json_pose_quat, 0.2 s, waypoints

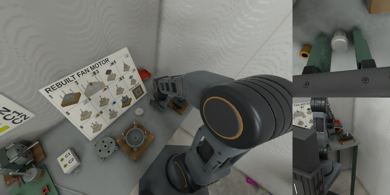R 369 109 13, 1 -1 -100, -57 -82 0, 36. Base. Camera 15 169 551, 62 2 -79, 4 -100 0
{"arm": {"position": [0.369, 0.109, 0.013], "rotation": [0.003, 0.954, -0.300, 0.009], "gripper": 0.036}, "base": [0.000, 0.000, 0.000]}

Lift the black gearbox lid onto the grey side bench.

{"arm": {"position": [0.370, 0.107, 0.031], "rotation": [0.003, 0.953, -0.302, 0.009]}}
